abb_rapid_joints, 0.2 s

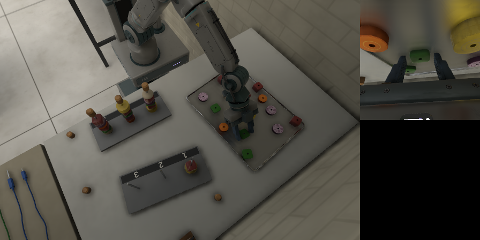R joints -16 30 -4 95 -20 21 31, 713 114 20, 60 -2 -80, 4 100 0, 51. Torso joints 353. Base. Camera 804 -213 712, -35 20 -92, 51 86 -1
MoveAbsJ [-16.1,29.8,-4.4,94.6,-19.5,20.7,31.1], vmax, fine, tool0;
g_MoveTo 50.6;
Set_torso [352.7];
Set_base [0.0,0.0,0.0];

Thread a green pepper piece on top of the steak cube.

MoveAbsJ [-16.1,29.8,-4.4,94.5,-19.5,20.7,31.1], vmax, fine, tool0;
g_MoveTo 37.6;
